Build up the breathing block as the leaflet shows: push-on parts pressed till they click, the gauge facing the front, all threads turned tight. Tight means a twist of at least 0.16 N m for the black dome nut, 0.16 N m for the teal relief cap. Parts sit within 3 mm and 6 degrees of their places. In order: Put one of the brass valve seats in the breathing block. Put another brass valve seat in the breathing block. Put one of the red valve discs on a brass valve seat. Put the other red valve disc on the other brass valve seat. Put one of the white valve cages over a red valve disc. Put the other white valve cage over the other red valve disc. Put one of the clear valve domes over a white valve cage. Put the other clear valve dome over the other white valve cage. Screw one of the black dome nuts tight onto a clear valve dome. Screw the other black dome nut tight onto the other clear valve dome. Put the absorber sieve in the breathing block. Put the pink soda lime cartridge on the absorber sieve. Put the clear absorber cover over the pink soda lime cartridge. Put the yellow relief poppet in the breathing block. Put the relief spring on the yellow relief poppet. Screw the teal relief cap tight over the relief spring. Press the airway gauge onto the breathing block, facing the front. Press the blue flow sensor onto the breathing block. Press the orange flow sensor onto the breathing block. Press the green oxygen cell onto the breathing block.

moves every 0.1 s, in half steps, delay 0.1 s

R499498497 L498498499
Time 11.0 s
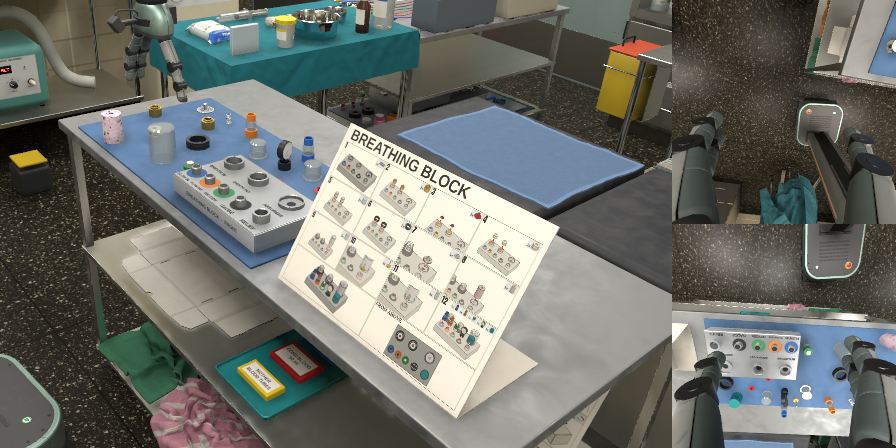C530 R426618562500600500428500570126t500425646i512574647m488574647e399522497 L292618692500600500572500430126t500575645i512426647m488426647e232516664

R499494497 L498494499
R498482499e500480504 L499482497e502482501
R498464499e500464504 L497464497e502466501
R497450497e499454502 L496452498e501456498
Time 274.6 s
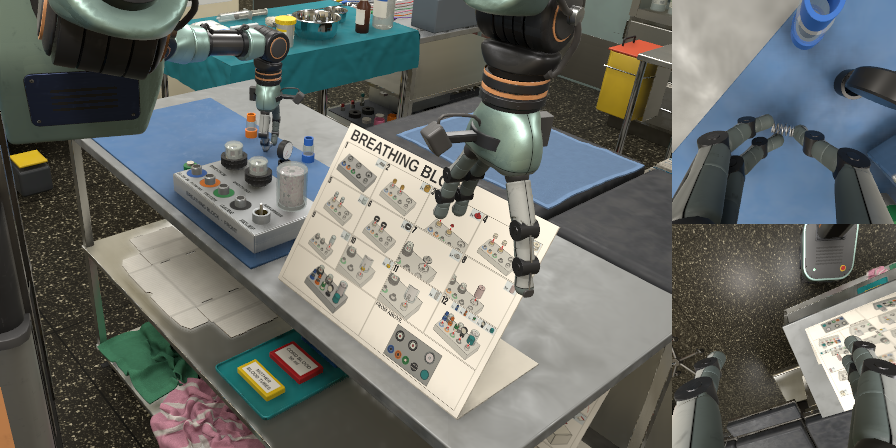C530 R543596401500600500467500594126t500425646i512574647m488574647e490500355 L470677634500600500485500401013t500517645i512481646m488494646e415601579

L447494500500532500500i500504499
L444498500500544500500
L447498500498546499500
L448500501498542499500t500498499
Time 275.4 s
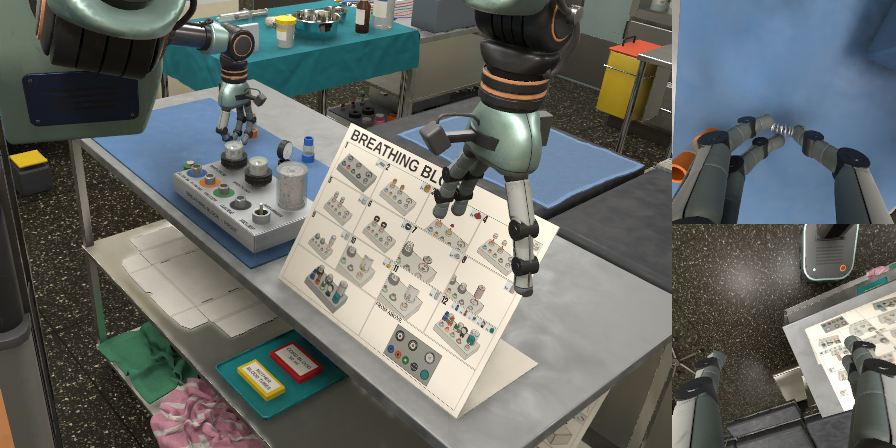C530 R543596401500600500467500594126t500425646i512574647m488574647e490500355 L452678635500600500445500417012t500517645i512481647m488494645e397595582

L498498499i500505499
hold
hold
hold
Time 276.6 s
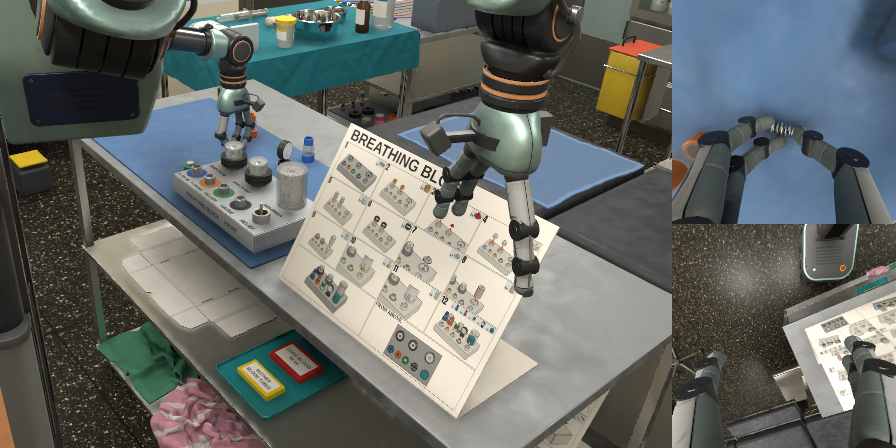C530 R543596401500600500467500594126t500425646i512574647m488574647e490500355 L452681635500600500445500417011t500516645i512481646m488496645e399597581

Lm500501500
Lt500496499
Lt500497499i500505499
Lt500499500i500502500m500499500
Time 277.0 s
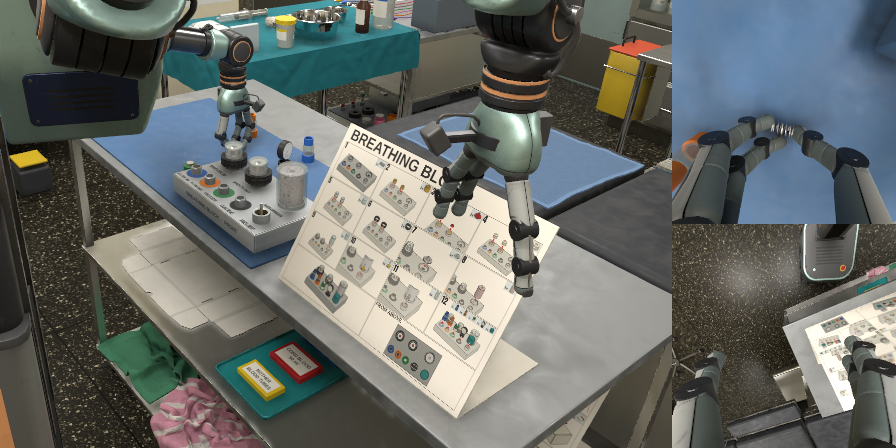C530 R543596401500600500467500594126t500425646i512574647m488574647e490500355 L452681635500600500445500417011t500516645i512481646m488496645e399597581

Lt500501500i500499500
Lt500502500i500497500m500497500
Lt500503500i500496500m500496500
Lt500504500i500495500m500495500
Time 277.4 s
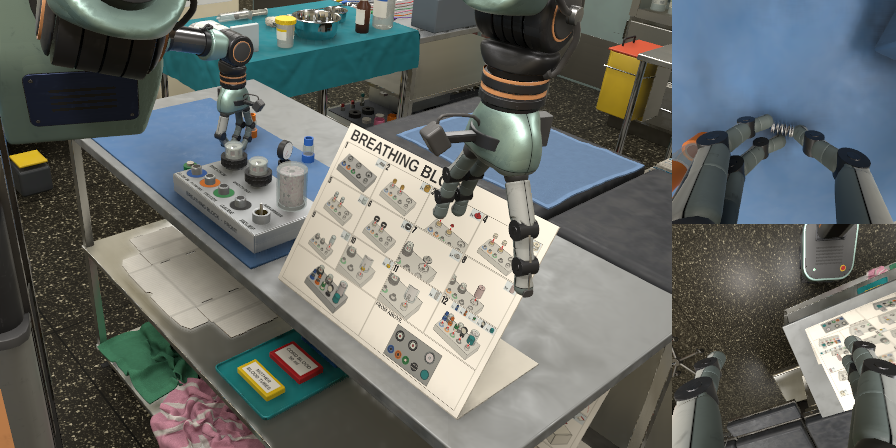C530 R543596401500600500467500594126t500425646i512574647m488574647e490500355 L452681635500600500445500417015t500519645i512479646m488494644e399597581

Lt500512500i500487500m500480501
Lt500512500i500485500m500480502
Li500486500
Lt500502500i500490500m500492501
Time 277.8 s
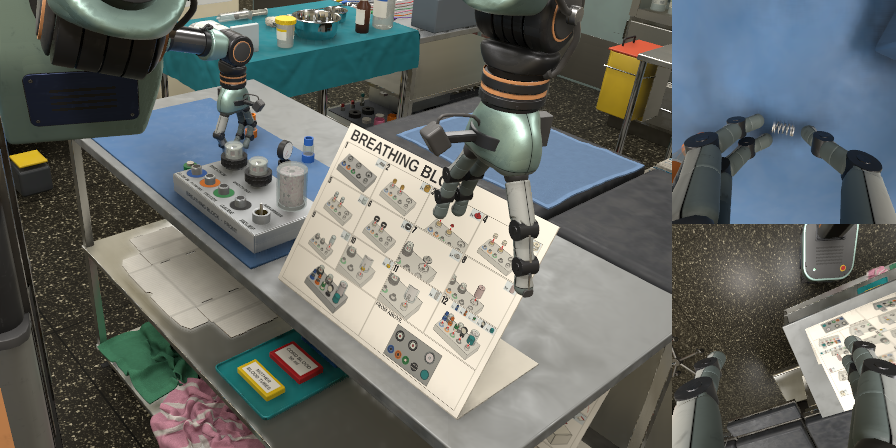C530 R543596401500600500467500594126t500425646i512574647m488574647e490500355 L452681635500600500445500417042t500530645i512466646m488475646e399597581

L498496499i500498500
L498482499i500502500
L498468499i500505500
L498456499i500507500m500499500
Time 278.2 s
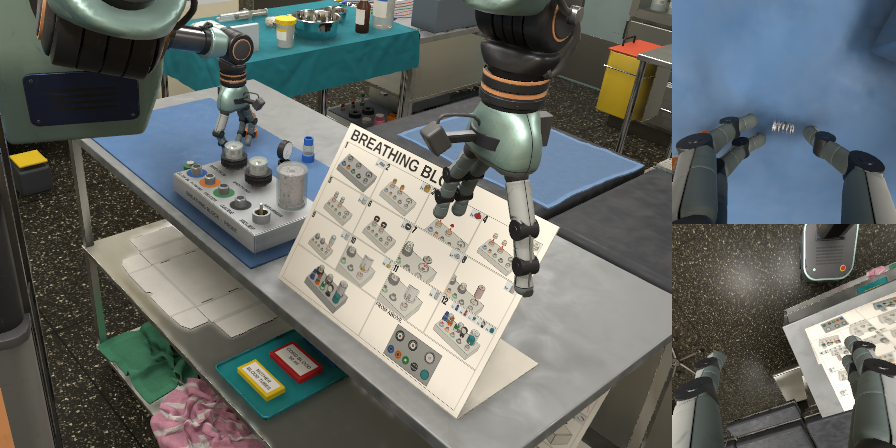C530 R543596401500600500467500594126t500425646i512574647m488574647e490500355 L452678635500600500445500417044t500530645i512465646m488472647e397595582

L500456500i500507500
L506462509
L509474516498500499500
L508486510i500501500
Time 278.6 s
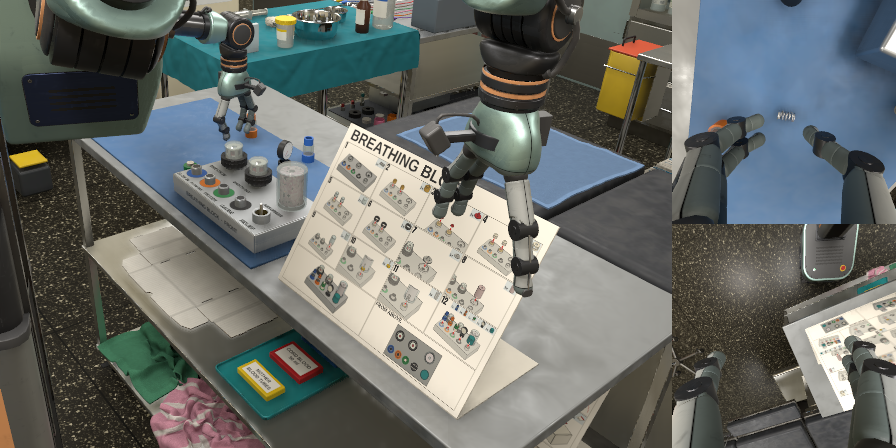C530 R543596401500600500467500594126t500425646i512574647m488574647e490500355 L453671637500600500445500417041t500530645i512471646m488472647e397591584

hold
L498498499
hold
hold
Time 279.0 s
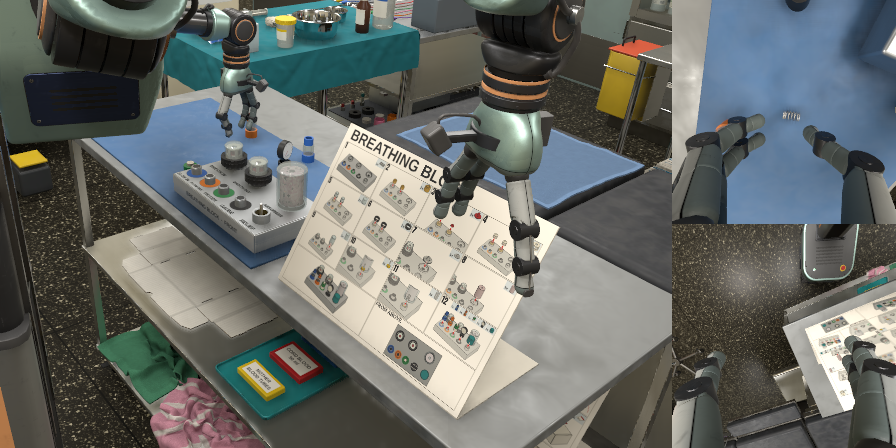C530 R543596401500600500467500594126t500425646i512574647m488574647e490500355 L453670638500600500445500417041t500530645i512471646m488472647e397591585

B493501500
B480502500
B464503500
L488494496501500498500 B452504500
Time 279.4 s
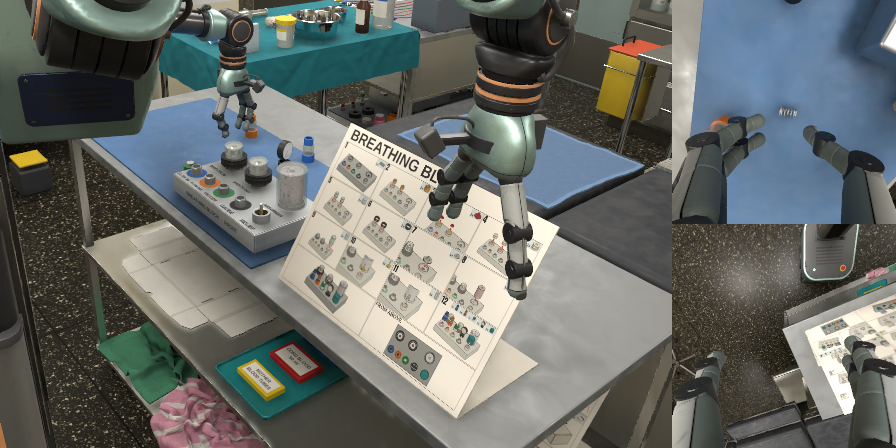C530 R538597400499600499467500594126t500425646i512574647m488574647e482500352 L448671636499600499445499417041t500530645i512471646m488472647e389591583

B443504500
B438504500
B438505500
B444505500
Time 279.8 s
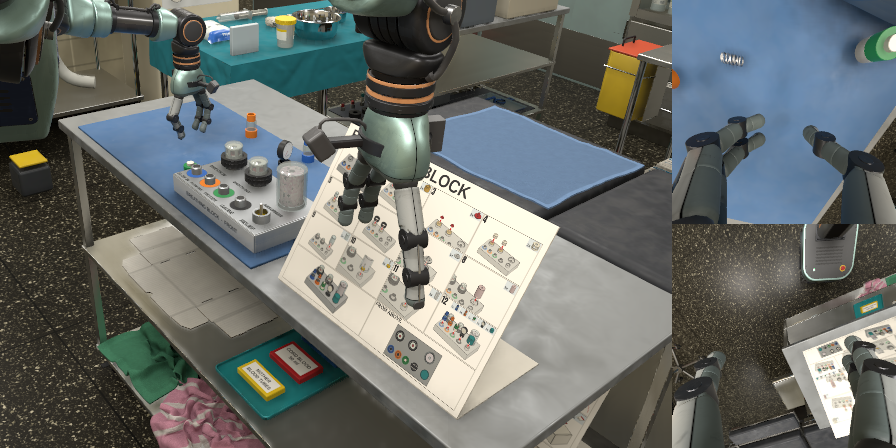C530 R510595392500600500467500594126t500425646i512574647m488574647e458500346 L420670629501600500445501417041t500530645i512471646m488472647e365591576

B450504500
B462502500
B474502500
B489501500
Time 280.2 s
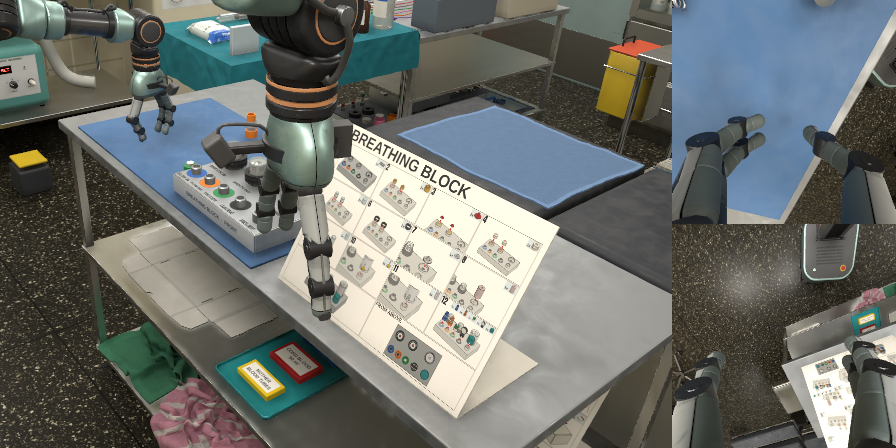C530 R493596388500600500467500594126t500425646i512574647m488574647e441499342 L404670625501600500445500417041t500530645i512471646m488472647e349592572

hold
hold
hold
hold
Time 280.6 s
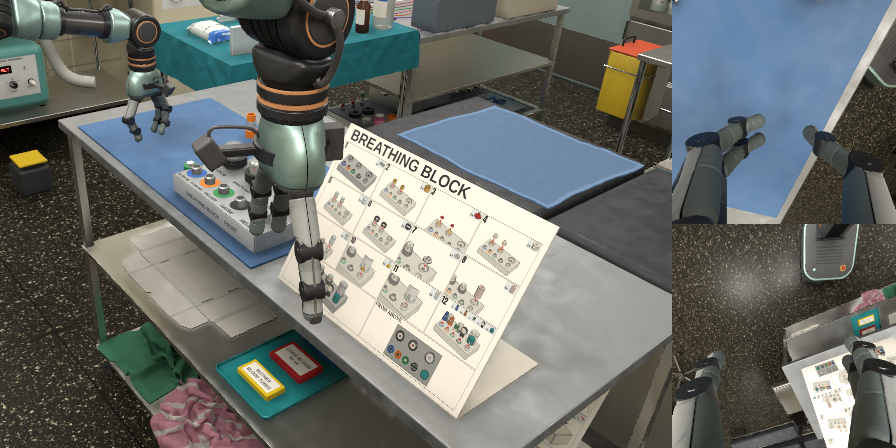C530 R495597388499600500467500594126t500425646i512574647m488574647e441499342 L405671625500600500445500417041t500530645i512471646m488472647e349592572

hold
L491494496
hold
hold
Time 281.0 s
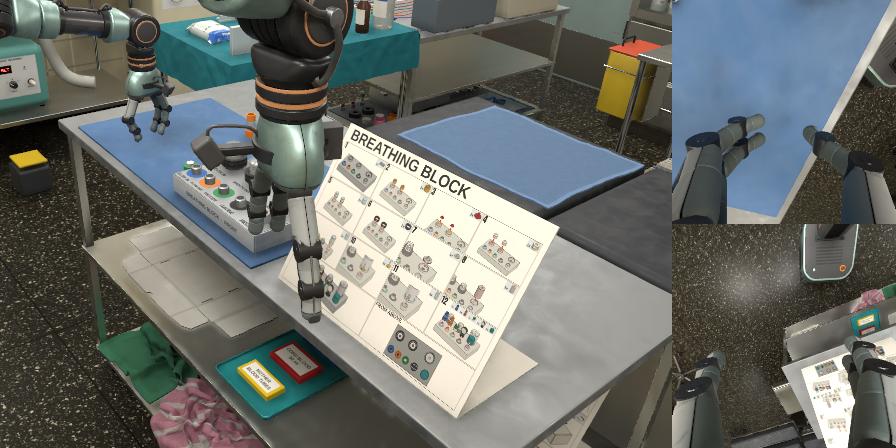C530 R493596388500600500467500594126t500425646i512574647m488574647e441500342 L404670624500600500445500417041t500530645i512471646m488472647e348591572

hold
hold
L518498503502496497500t500493500i500507500m500505500
L538496505506490495500t500490500i500510500
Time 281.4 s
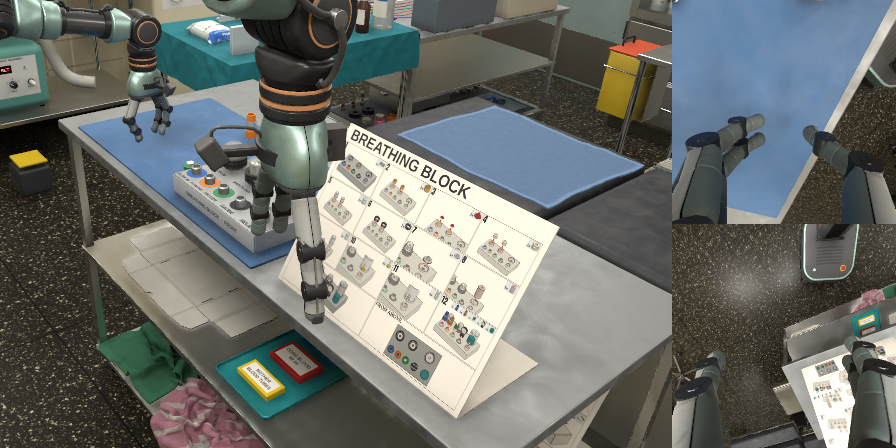C530 R494596388500600500467500594126t500425646i512574647m488574647e441500342 L406670625501600500446501416039t500528645i512473646m488472647e349592571

L554496506514480487500t500495500i500505500m500505500
L558498508518472481500t500495500i500505500m500505500
L558498508521464473500m500505500
L556500507523456467500t500497499m500502499
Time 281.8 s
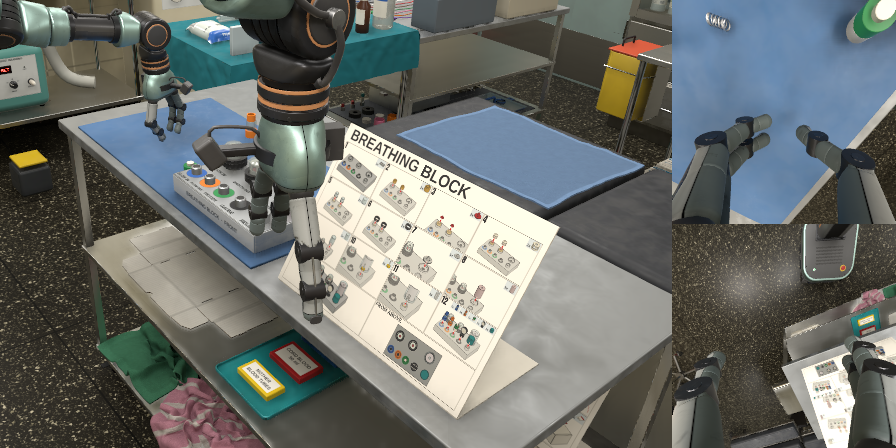C530 R494596388500600500467500594126t500425646i512574647m488574647e441500342 L418670627512598513464517408024t500520645i512480647m488479647e351595569

L553500505522454462500t500489496i500509497m500508497
L550498505521456459500t500497499i500503499m500503499
L551498507519456455500t500492498i500506498m500507499
L551500506516458453500t500506503i500496502m500498502
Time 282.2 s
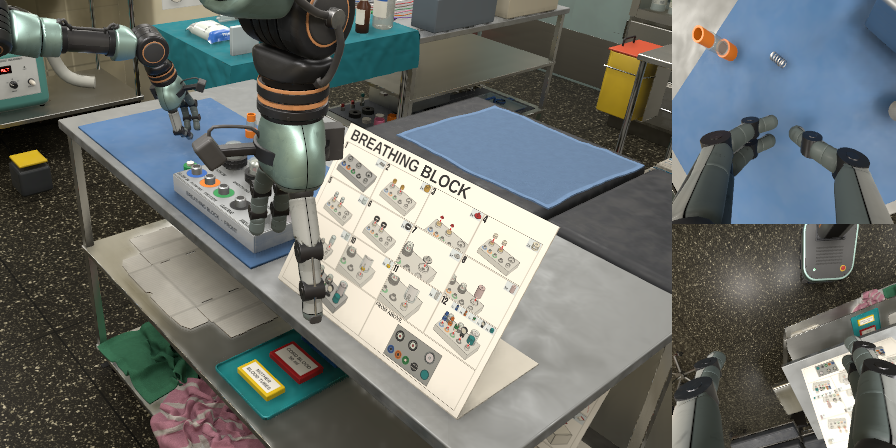C530 R494596388500600500467500594126t500425646i512574647m488574647e441500342 L430670629532588535503536407012t500514643i512485645m488484645e347599566

L556502507513460450500t500506502
L559502507511464452500
L560500508508470457500
L556500510507476466500
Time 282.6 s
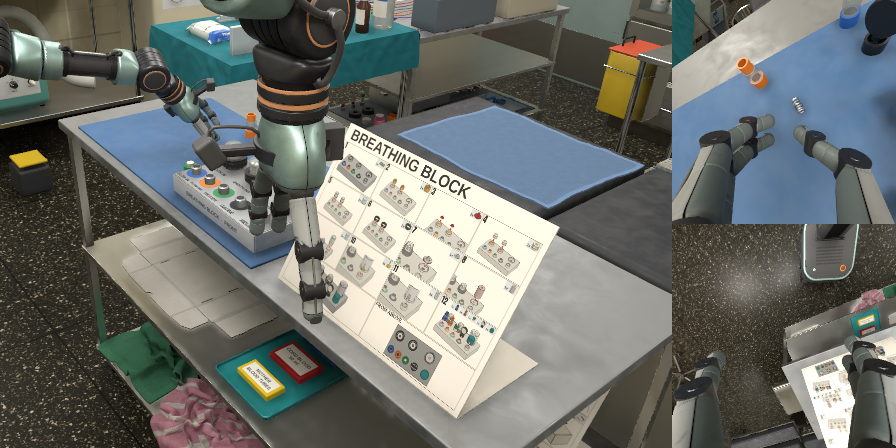C530 R494596388500600500467500594126t500425646i512574647m488574647e441500342 L443670631548571552539536415021t500520645i512482647m488482647e351607559

L548510509503484478500
L537518503502492487500
L519512501
L504504501
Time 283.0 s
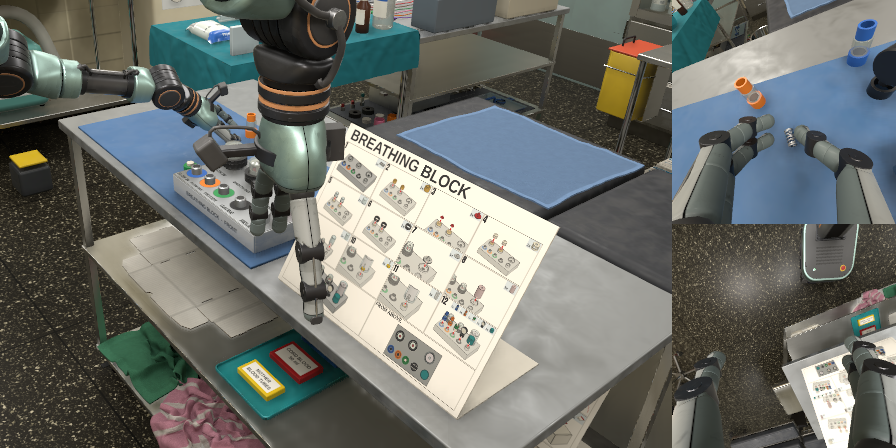C530 R494596388500600500467500594126t500425646i512574647m488574647e441500342 L452673633551564557549532419021t500520645i512482647m488482647e360611555

hold
hold
hold
hold
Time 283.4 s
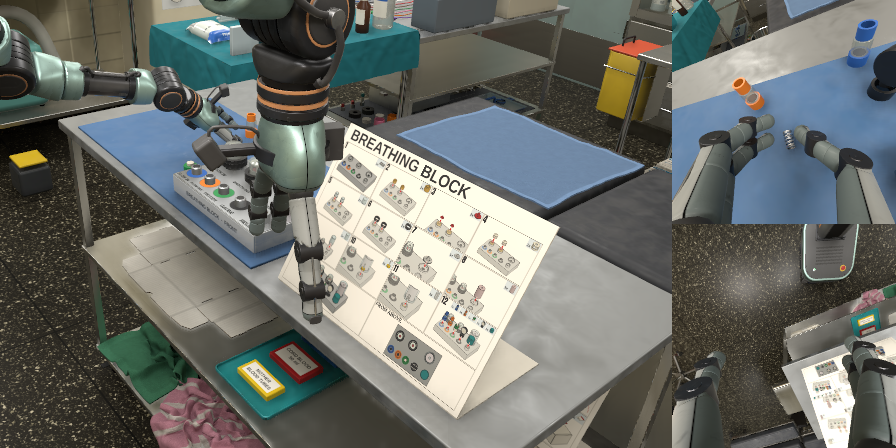C530 R494596388500600500467500594126t500425646i512574647m488574647e441500342 L452673633551564557549532419021t500520645i512482647m488482647e360611555

L496514499500508500500
L494528501500514500500
L494532501
L497526501
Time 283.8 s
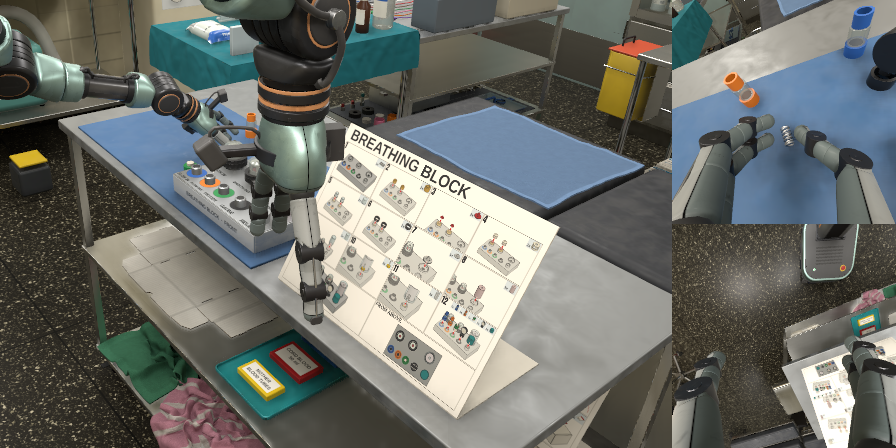C530 R494596388500600500467500594126t500425646i512574647m488574647e441500342 L451678633555564553544532416021t500520645i512482647m488482647e362611555

L498520499
L499512497
hold
hold
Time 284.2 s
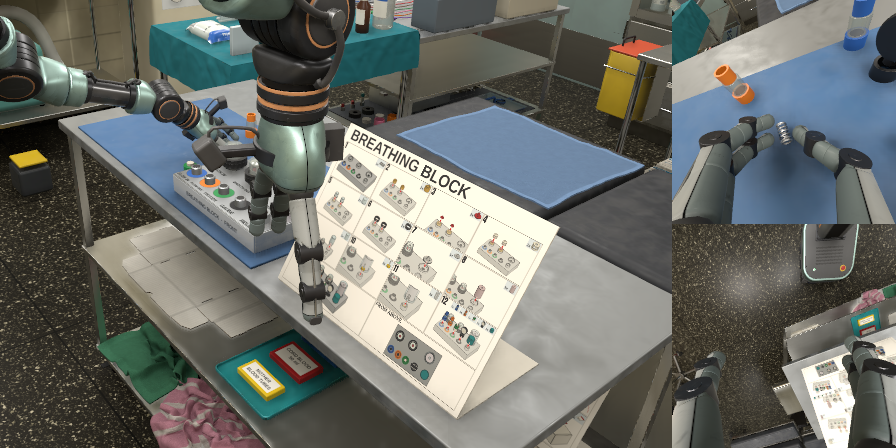C530 R494596387500600500467500594126t500425646i512574647m488574647e441500342 L451680633555564553544532416019t500518644i512482647m488482647e364612554

hold
L494502501t500499502i500505500m500504500
L494498501t500498501i500506500m500505500
Lt500497501m500505500
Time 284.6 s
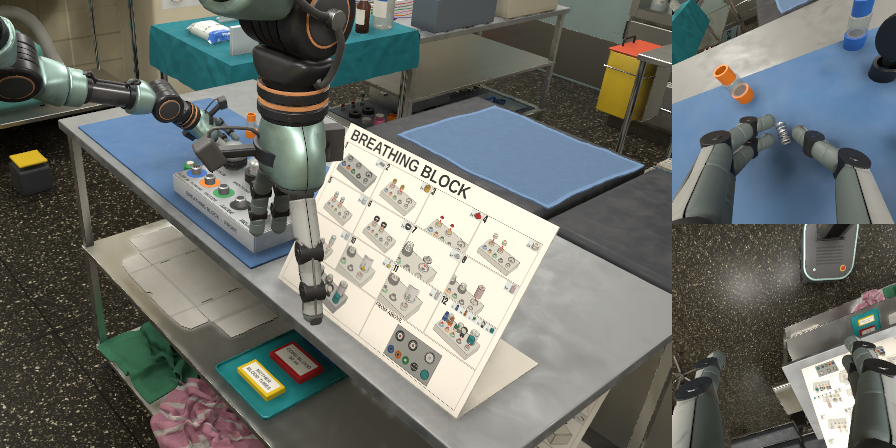C530 R494596387500600500467500594126t500425646i512574647m488574647e441500342 L451680633555564553544532416015t500517646i512485647m488484647e363612554

Lt500495500i500506500m500505500
Lt500495500i500506500m500505500
Lt500495500i500506500m500505500
Lt500501500i500506500m500501500
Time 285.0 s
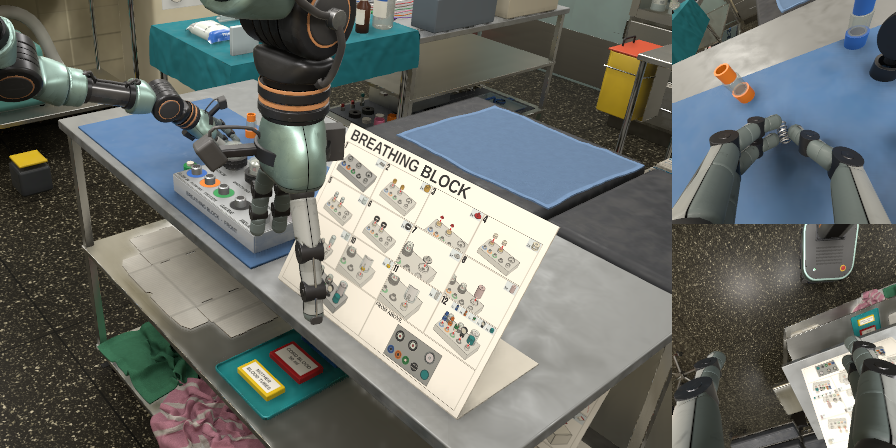C530 R494596388500600500467500594126t500425646i512574647m488574647e441500342 L451680633555564553544532416006t500513646i512491647m488488647e363611554

Lt500498499i500502499m500503499
Lt500494497i500503498m500506497
Lt500492497
Li500503498m500507497
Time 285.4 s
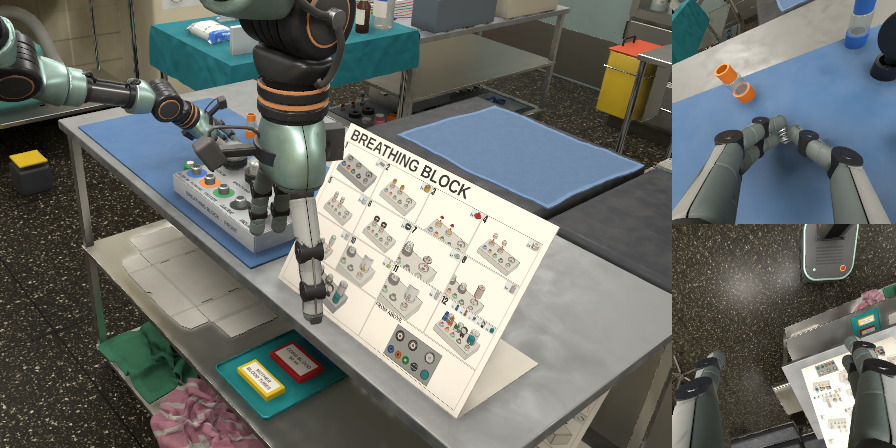C530 R494596388500600500467500594126t500425646i512574647m488574647e441500342 L451680633555564553544532416002t500511645i512495645m488488647e363611554

Li500502499
Lt500496499m500508497
Lt500499500i500499501m500507498
L498494499i500498501m500506498
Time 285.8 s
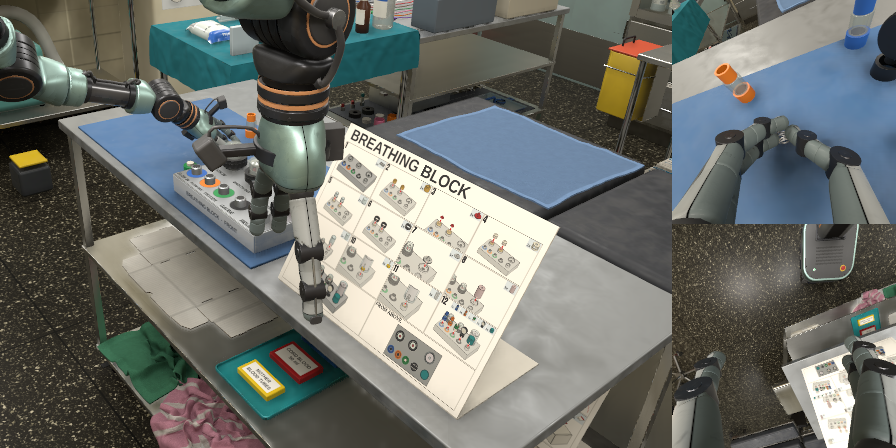C530 R494596388500600500467500594126t500425646i512574647m488574647e441500342 L451680633555564553544532416000t500510645i512497645m488488647e363611554

L495478497502500501500t500499500
L488464492504504505500m500505498
L479472485512514518500t500498499
L469486481520524534500t500498499i500501500m500501500
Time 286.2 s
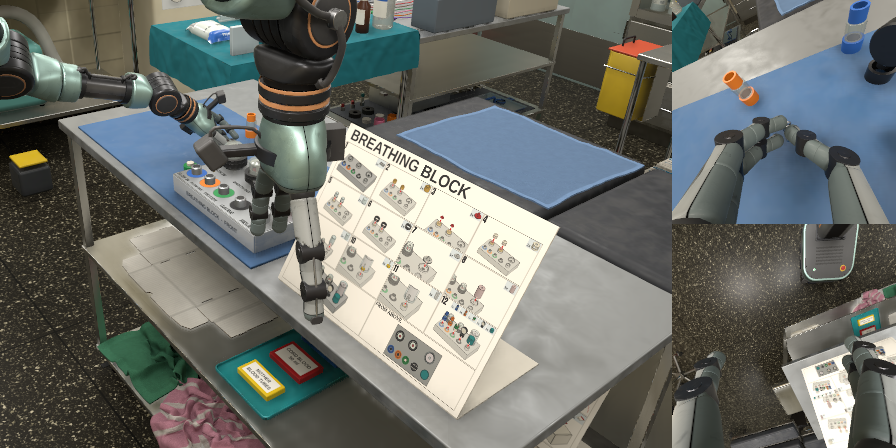C530 R494596388500600500467500594126t500425646i512574647m488574647e441500342 L449675632553566554538538416000t500509645i512495645m488493645e357611555

L469496481527532545500t500498501i500501501m500500501
L475498483528536551500t500498501m500502501
L480498486526538554500t500497501m500503501
L482498487526540554500t500498499i500502499m500502500
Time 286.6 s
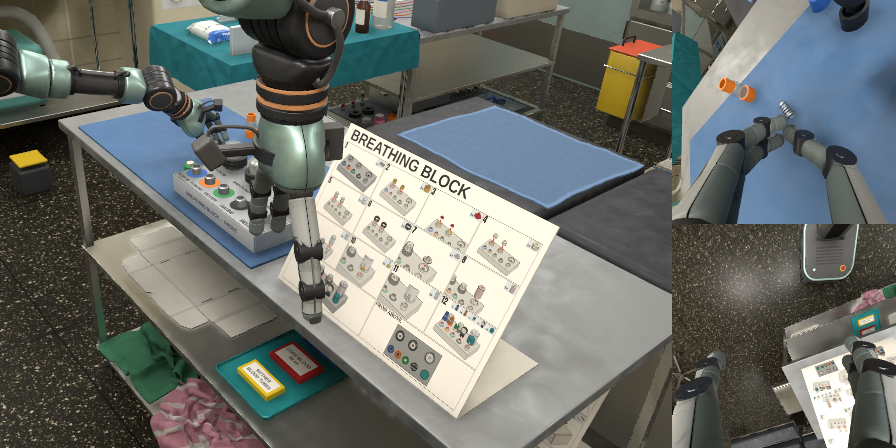C530 R494596388500600500467500594126t500425646i512574647m488574647e441500342 L444675628544571555505559420000t500507645i512495647m488494646e354610555

L482496487524542556500t500494497i500505498m500504498
L487496491516530540500t500494497i500506498m500504498
L493496495t500497499i500503499m500502499
L498498499501502503500t500498500m500501500
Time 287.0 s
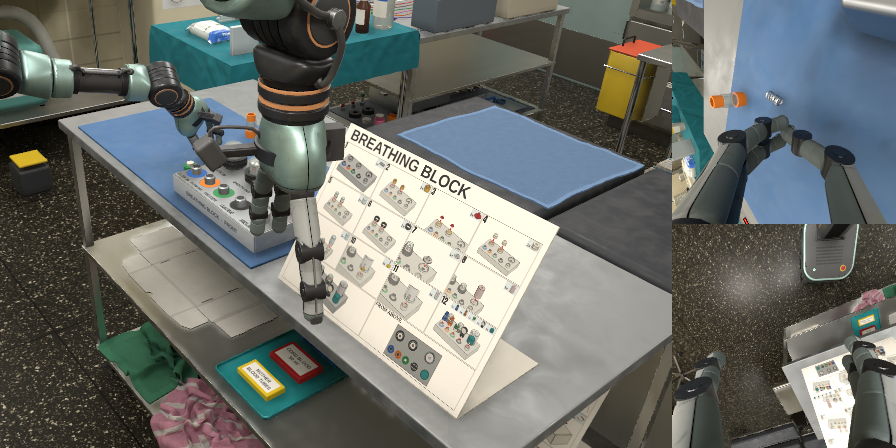C530 R494596388500600500467500594126t500425646i512574647m488574647e441500342 L441675627533576556466565432000t500505645i512497646m488496646e355611554

L498500499i500502499
Lt500498499
L503498502497494493500t500499499i500500499m500500499
L513496509492484480500t500505500i500495500m500495500
L520496514487474466500t500511500i500488500m500489500
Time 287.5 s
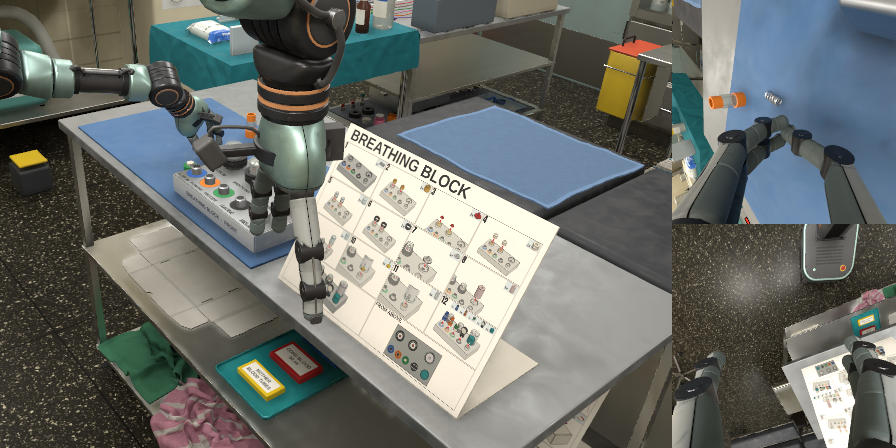C530 R494596388500600500467500594126t500425646i512574647m488574647e441500342 L441675627533576556469565430000t500506645i512496646m488495646e356611554

L518498513482470459500t500513501i500487501m500488501
L516498509480468455500
L513498509477466452500
L512498508474464453500i500498500
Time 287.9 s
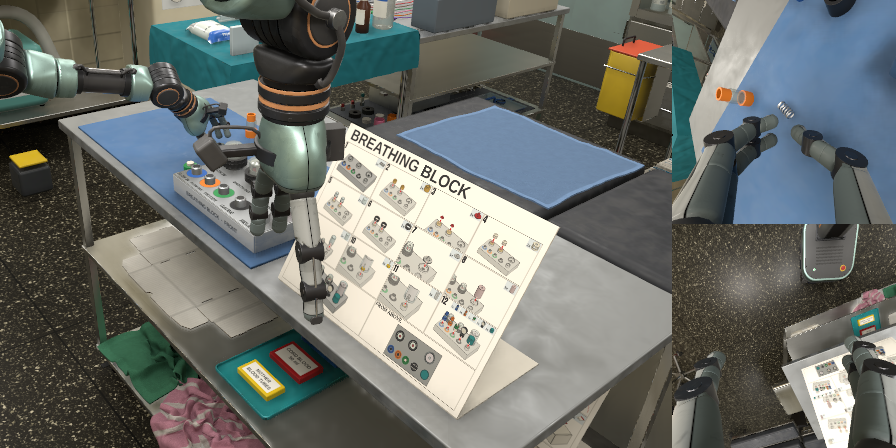C530 R494596388500600500467500594126t500425646i512574647m488574647e441500342 L446675630544572555506558419017t500518646i512484647m488484647e357611555

L513498509473468455500
L516498511475472458500
L520498514479474464500
L518498510484482474500
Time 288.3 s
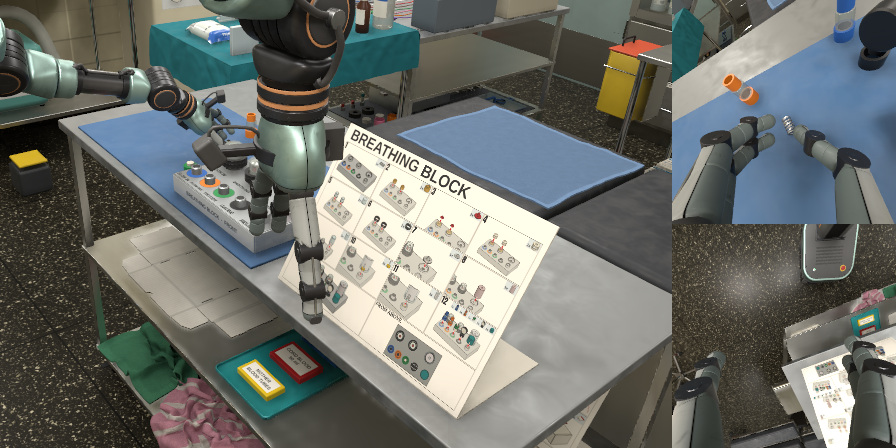C530 R494596388500600500467500594126t500425646i512574647m488574647e441500342 L450675632553566553541535415019t500519646i512483647m488483647e359610555

L508498503492492487500
L500498500
hold
hold
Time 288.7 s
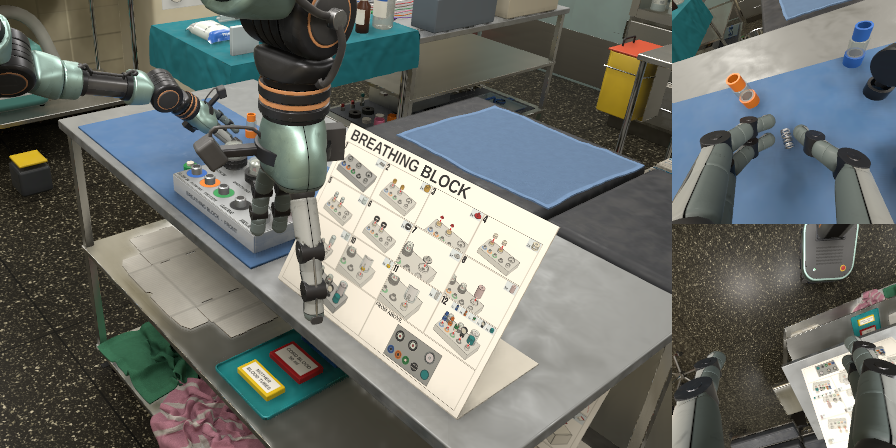C530 R494596388500600500467500594126t500425646i512574647m488574647e441500342 L452675633556564552548526416019t500519646i512482647m488483647e360610556

L497510498502504501500
L497520498502506501500
L497522498
L498518499
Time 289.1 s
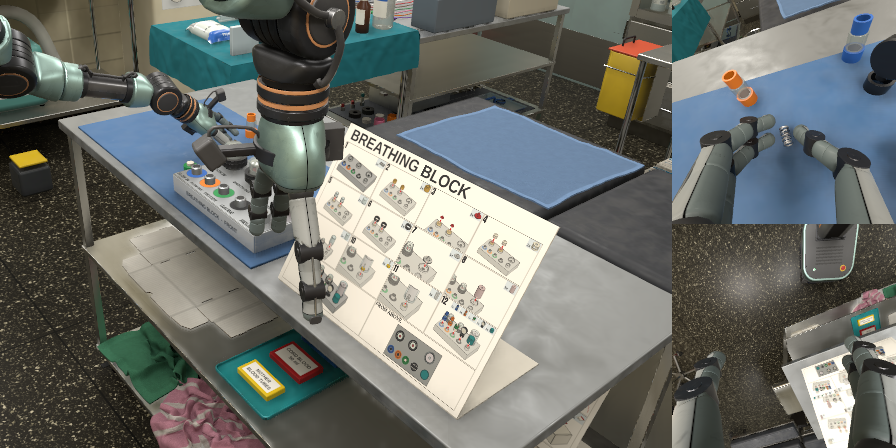C530 R494596388500600500467500594126t500425646i512574647m488574647e441500342 L451678633557564551546527415019t500519646i512482647m488483647e362611555

L498512499
L498506499
L497502498
hold
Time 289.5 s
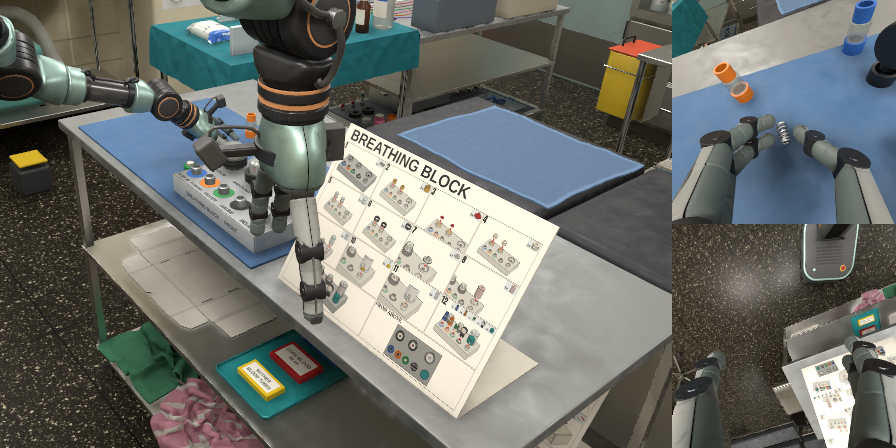C530 R494596388500600500467500594126t500425646i512574647m488574647e441500342 L451680633557564551546527415019t500519646i512482647m488483647e363611554

L497502501
Lt500501500
hold
Lt500496500i500505500m500505500
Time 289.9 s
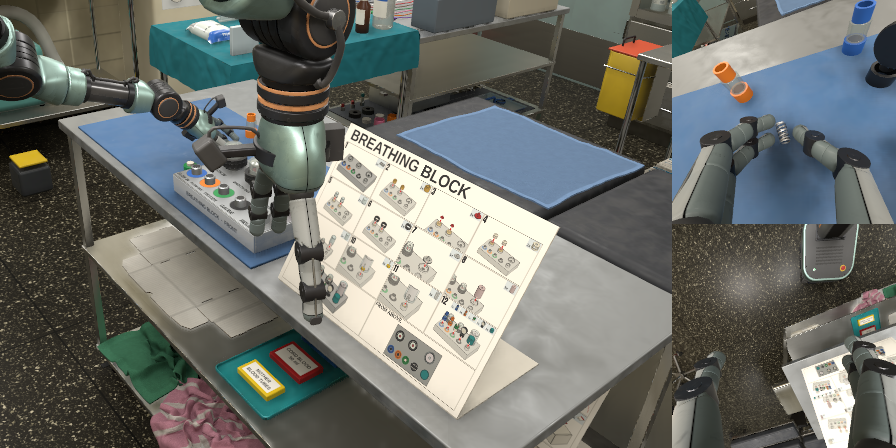C530 R494596387500600500467500594126t500425646i512574647m488574647e441500342 L451680633557564551546527415019t500518645i512482647m488483647e363611554

Lt500495500
Li500505500m500505500
Lt500495500i500506500m500506500
Lt500495500i500505500m500506500
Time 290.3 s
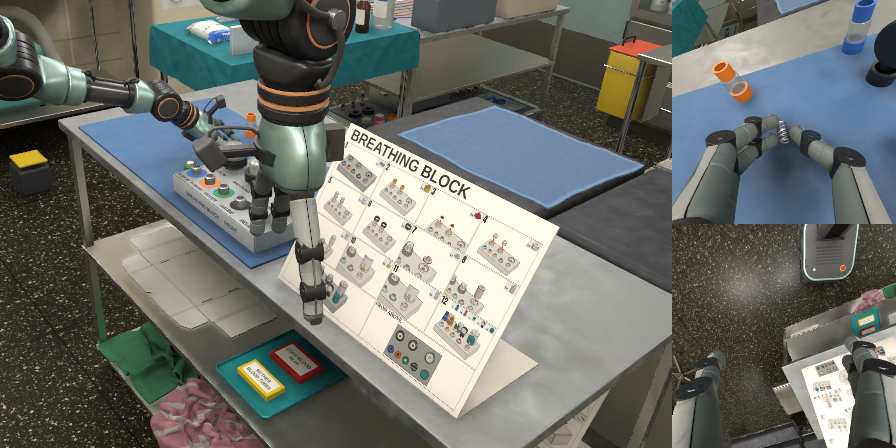C530 R494596388500600500467500594126t500425646i512574647m488574647e441500342 L451680633557564551546527415009t500514646i512488647m488487647e363611554

Lt500499500i500506500m500501500
Li500506499
Lt500496498i500502499m500505498
Lt500495498
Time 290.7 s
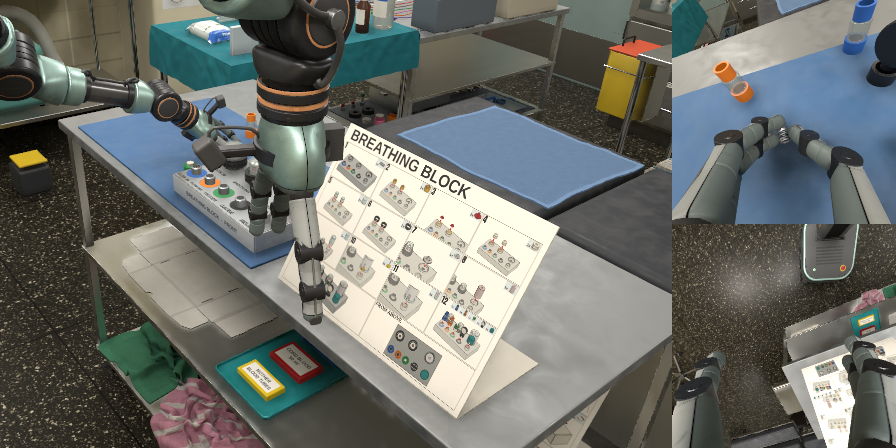C530 R494596388500600500467500594126t500425646i512574647m488574647e441500342 L451680633557564551546527415005t500513646i512494646m488488647e363611554

hold
hold
L498502499505500503500
L499504497509500508500
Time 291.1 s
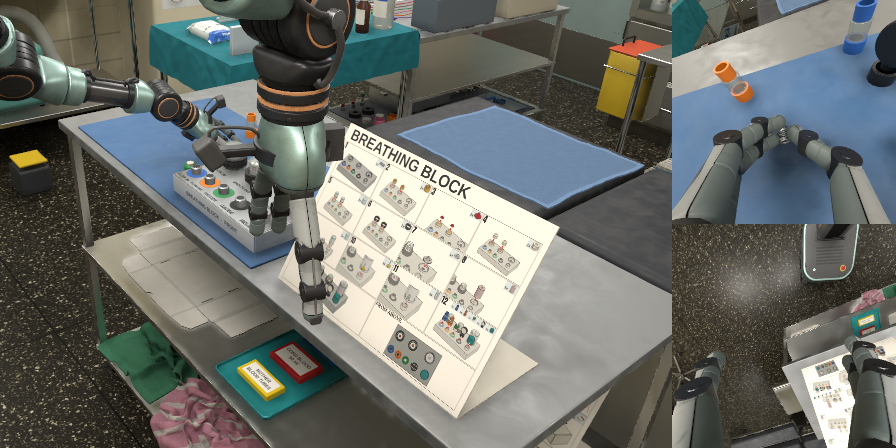C530 R494596388500600500467500594126t500425646i512574647m488574647e441500342 L451680633556564552546529416004t500512645i512493646m488488647e363611554

L499504497509500508500
L498504499507500507500
L498504499504500505500
hold
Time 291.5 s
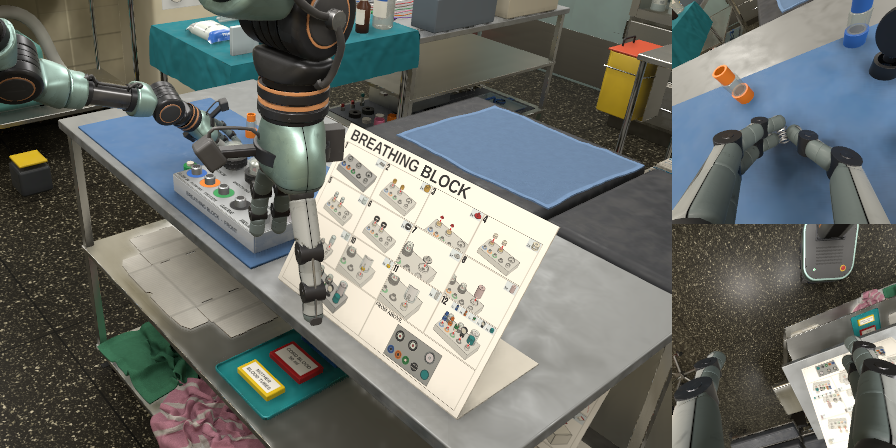C530 R494596387500600500467500594126t500425646i512574647m488574647e441500342 L452681632553564556544536417004t500511645i512493646m488487647e364612553

hold
L496500502
L496498502
L497494501
L497490501
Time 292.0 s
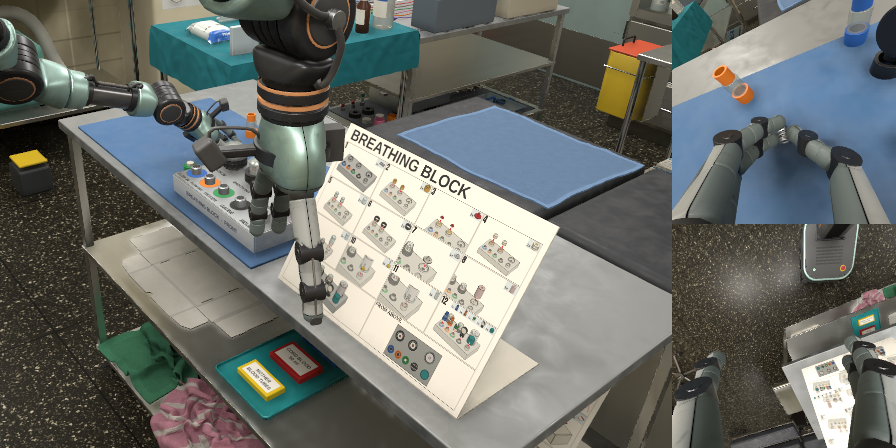C530 R494596388500600500467500594126t500425646i512574647m488574647e441500342 L451681633553564556544535417004t500511645i512493646m488487648e364612553

L497488501
L498488499
hold
L498496499
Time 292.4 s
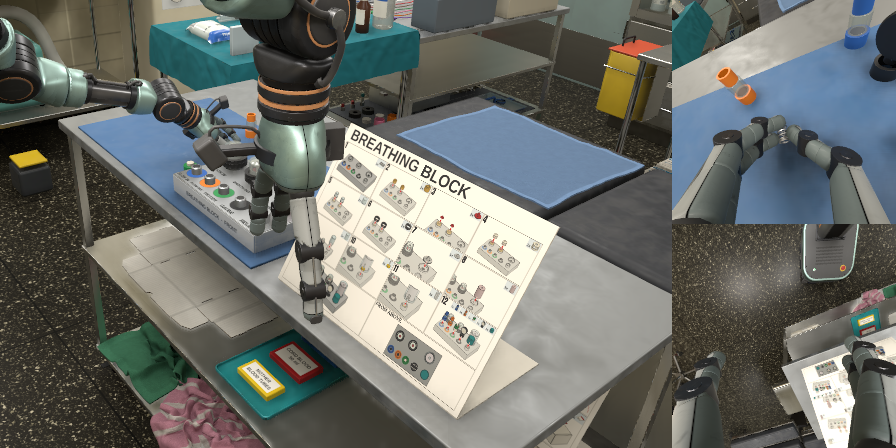C530 R494596388500600500467500594126t500425646i512574647m488574647e441500342 L451679633553564556544535417004t500511645i512493646m488487648e363612553

hold
hold
L487484494502502504500
L477474487508506510500
L471476482516516523500
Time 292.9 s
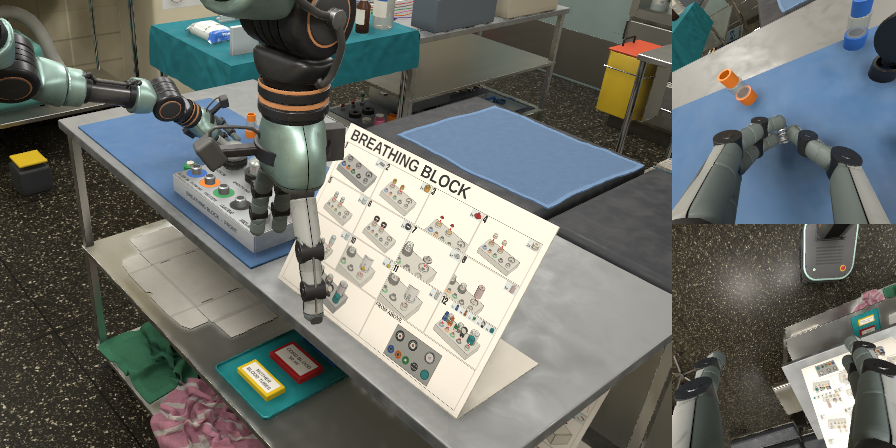C530 R494596388500600500467500594126t500425646i512574647m488574647e441500342 L451678632552565556543536417004t500511645i512493646m488487648e361612554

L472490481521526536500
L475496483524532546500
L479498485523534550500
L482498487524538553500t500498500m500507498
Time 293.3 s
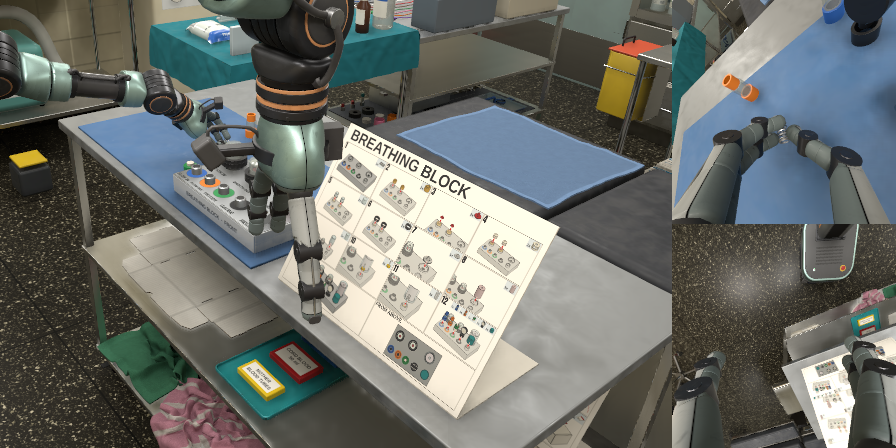C530 R494596388500600500467500594126t500425646i512574647m488574647e441500342 L444675628544569557513558420004t500511645i512493646m488487648e354611554

L482498487523540555500
L482498487522540556500
L482496487521542558500
L482496487518544559500
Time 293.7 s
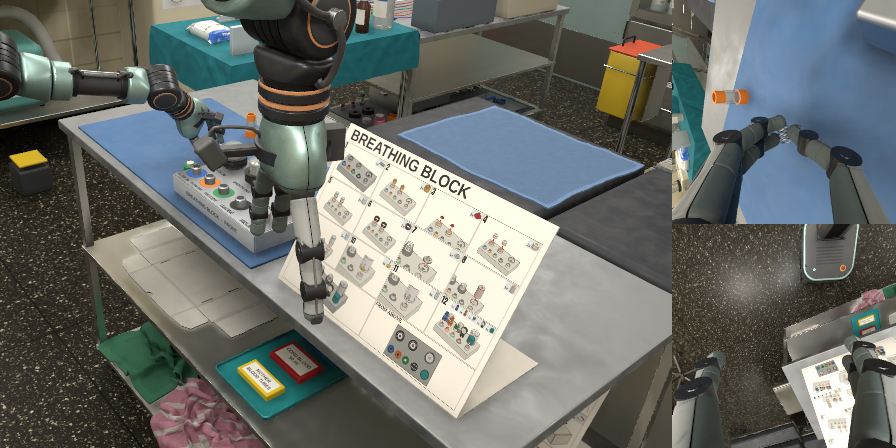C530 R494596388500600500467500594126t500425646i512574647m488574647e441500342 L440675626531575558464566434004t500513646i512493646m488489647e356612553

L484498489515544559500
L484498489513546558500
L482498487512546557500
L481498489509546557500
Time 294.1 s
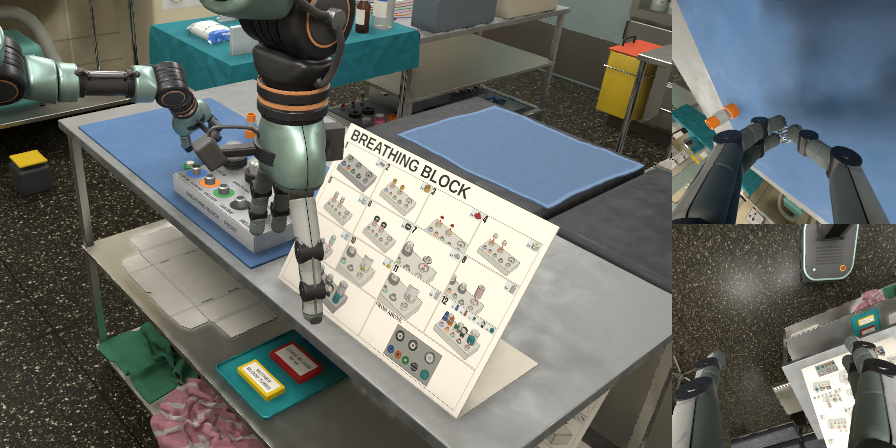C530 R494596388500600500467500594126t500425646i512574647m488574647e441500342 L437675623517579558421547460004t500513646i512493646m488489647e358613551

L482498490506544555500
L482498487503544556500
L480498486502542553500
L479498488502540550500
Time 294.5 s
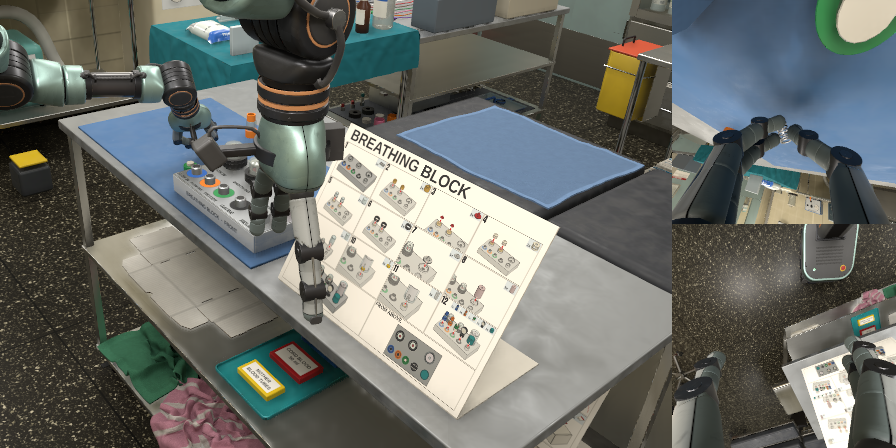C530 R494596388500600500467500594126t500425646i512574647m488574647e441500342 L433675621503581558401510491004t500513646i512493646m488489647e362614550

L476500486500538546500
L473504483497530539500
L471508482497524529500
L479506488499512516500
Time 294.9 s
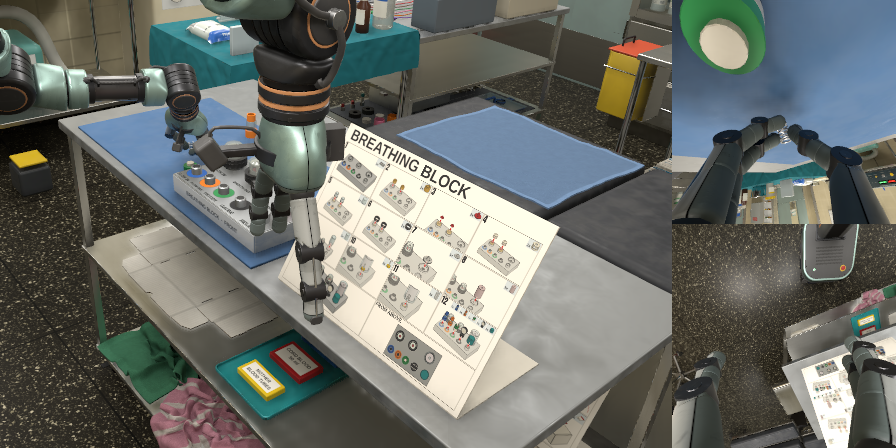C530 R494596388500600500467500594126t500425646i512574647m488574647e441500342 L427676618492581558403479516004t500513646i512493646m488489647e361616548

hold
L498500499500500500500
hold
hold
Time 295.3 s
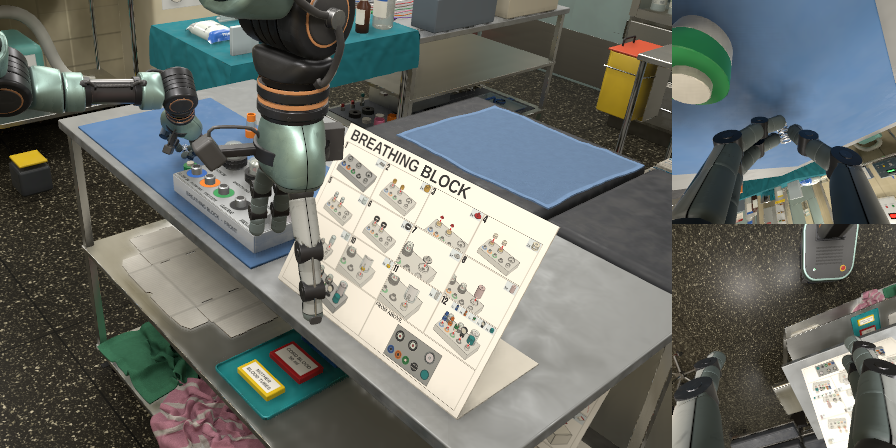C530 R494596388500600500467500594126t500425646i512574647m488574647e441500342 L426677617491581558405475520004t500513646i512493646m488489647e361616547

L498504499
L498510499
L498512499
L497508501
